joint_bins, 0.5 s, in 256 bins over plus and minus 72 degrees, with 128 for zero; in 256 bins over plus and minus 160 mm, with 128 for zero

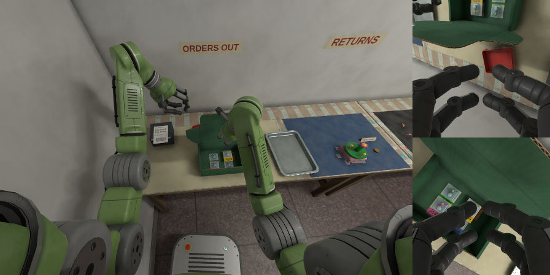R joints -18 -28 83 73 41 -129 104, 515 -81 1033, 42 5 -90, 68 -68 28, 6, tips 18 -12 146, 18 10 147, -18 13 146, -18 -13 146. L joints 4 9 74 47 146 156 48, 582 110 1118, 18 -48 -86, -15 85 -51, 13, tips 18 19 145, 18 -10 143, -18 -10 143, -18 10 143. Torso joints 734. Base. Camera 107 2 1571, 59 2 -81, 3 -100 0

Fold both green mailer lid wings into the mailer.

127 137 133 123 141 109 114 1 128 133 128 128 126 128 128 123 128 128 133 128 126 154 117 108 131 122 81 53 128 132 130 128 118 132 128 118 132 128 138 132 128 128 128 128
